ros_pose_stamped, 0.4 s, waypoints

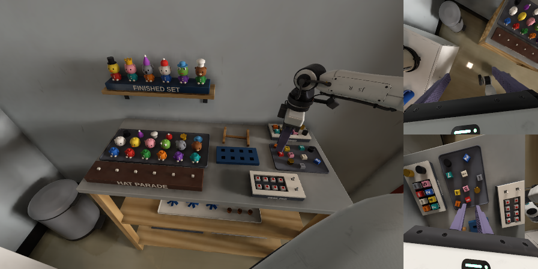R 394 -511 65, -1 1 -100, -58 82 1, 28. L 508 302 312, 0 0 -100, 0 -100 0, 128. Base. Head -29 42. Camera 143 -40 520, 65 -36 -67, -48 -88 0
right_pose: {position: {x: 0.3941, y: -0.5105, z: 0.0645}, orientation: {x: 0.302, y: -0.953, z: -0.005, w: 0.003}}
right_gripper: {position: 0.0280}
left_pose: {position: {x: 0.5084, y: 0.3018, z: 0.3124}, orientation: {x: 1.000, y: 0.000, z: 0.001, w: 0.000}}
left_gripper: {position: 0.1280}
base: {forward: 0.0000, left: 0.0000, turn_left: 0.000}
head: {pan: -0.500, tilt: 0.736}

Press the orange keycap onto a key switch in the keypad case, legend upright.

right_pose: {position: {x: 0.4274, y: -0.5459, z: 0.0411}, orientation: {x: 0.247, y: -0.969, z: 0.000, w: 0.000}}
right_gripper: {position: 0.0239}
left_pose: {position: {x: 0.5082, y: 0.3022, z: 0.3113}, orientation: {x: 1.000, y: 0.001, z: 0.000, w: 0.000}}
